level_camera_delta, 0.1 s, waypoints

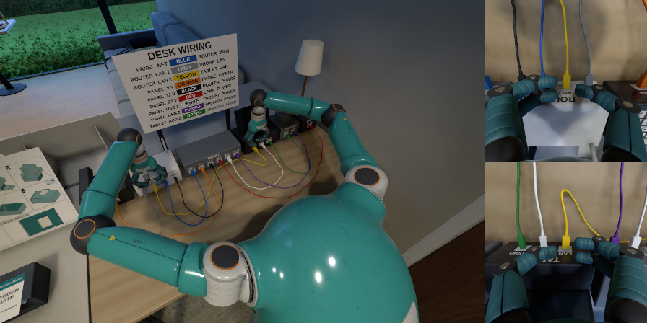R 57 673 760, 0 100 -1, -84 0 -54, 23, tips 0 -21 129, 12 20 130, -12 20 131. L -366 676 528, 0 100 0, -91 0 -42, 23, tips 0 21 129, 12 -20 130, -12 -20 131. Base. Camera 754, -1 72 69, 100 1 0

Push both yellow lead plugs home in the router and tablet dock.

R499516502500500500501t500500500i500500500m500500500 L499516502500500500501t500500500i500500500m500500500 B501500500
